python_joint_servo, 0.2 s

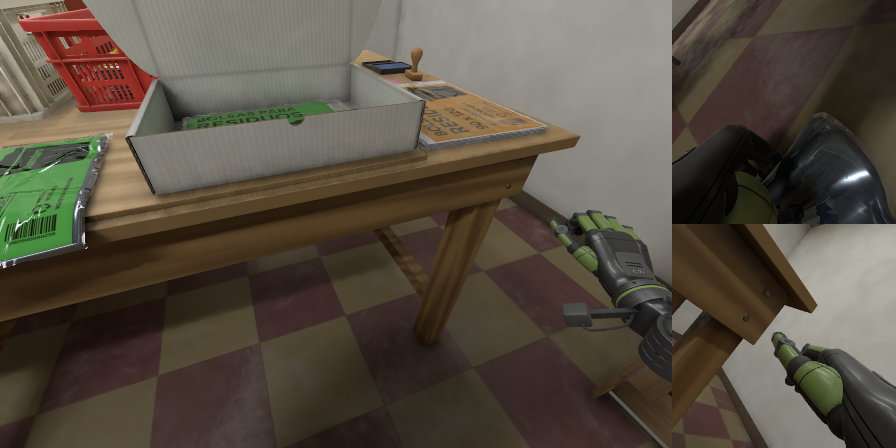R joints 46 79 -63 121 -18 -41 98, 545 -339 611, 74 0 -68, 68 0 74, 0, tips 64 96 80, 23 80 105, 4 84 111, -13 78 106, -31 68 91. L joints -21 15 17 36 -51 27 53, 103 409 14, -4 0 -100, -100 -5 4, 23, tips 15 -25 123, 20 -60 124, 4 -67 124, -13 -63 122, -28 -64 109. Torso joints 11. Base. Head 10 40. Camera 102 14 991, 76 13 -64, 17 -99 0
right.servo_j([0.802, 1.380, -1.096, 2.104, -0.315, -0.711, 1.719])
right.gripper.move(0.000)
right.move_thumb(0.064, 0.096, 0.080)
right.move_index(0.023, 0.080, 0.105)
right.move_middle(0.004, 0.084, 0.111)
right.move_ring(-0.013, 0.078, 0.106)
right.move_little(-0.031, 0.068, 0.091)
left.servo_j([-0.371, 0.270, 0.288, 0.635, -0.885, 0.468, 0.921])
left.gripper.move(0.023)
left.move_thumb(0.015, -0.025, 0.123)
left.move_index(0.020, -0.060, 0.124)
left.move_middle(0.004, -0.067, 0.124)
left.move_ring(-0.013, -0.063, 0.122)
left.move_little(-0.028, -0.064, 0.109)
torso.move(0.011)
base.move(0.000, 0.000, 0.000)
head.move(0.173, 0.698)

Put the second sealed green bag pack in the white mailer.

right.move_thumb(0.064, 0.096, 0.079)
left.servo_j([-0.373, 0.266, 0.296, 0.626, -0.880, 0.474, 0.906])
left.gripper.move(0.008)
left.move_thumb(0.016, -0.035, 0.121)
left.move_index(0.020, -0.054, 0.123)
left.move_middle(0.004, -0.065, 0.124)
left.move_ring(-0.013, -0.060, 0.121)
left.move_little(-0.028, -0.062, 0.109)
